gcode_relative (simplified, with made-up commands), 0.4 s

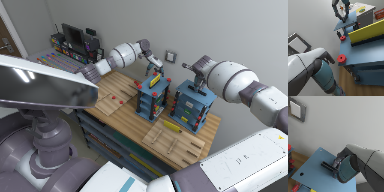R 842 -212 294, 1 0 -100, 98 -22 1, 9, tips 21 43 153, 33 72 155, 8 72 154. L 941 131 204, -1 1 -100, -37 93 1, 74, tips 21 6 153, 21 -121 155, 9 -55 92. Base. Camera 16 -265 890, 66 34 -67, 50 -86 5

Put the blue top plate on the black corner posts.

T1 G91 G1 X-1.1 Y-1.0 Z-14.9 A0.3 B0.4 C-0.9 S0.0
T2 G91 G1 X0.0 Y0.0 Z0.0 A0.0 B0.0 C0.0 S74.0
